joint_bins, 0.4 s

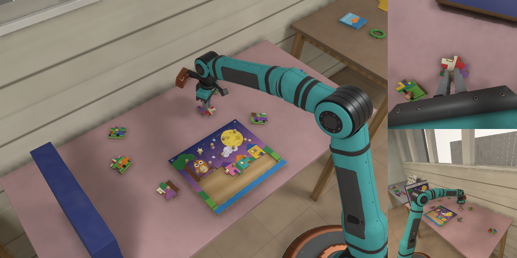R joints -11 24 87 0 69 -21, 857 158 23, 0 0 -100, -53 85 0, 11. Camera -29 746 1099, 56 -33 -76, -51 -86 0

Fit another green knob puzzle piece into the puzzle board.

124 116 131 128 138 160 0
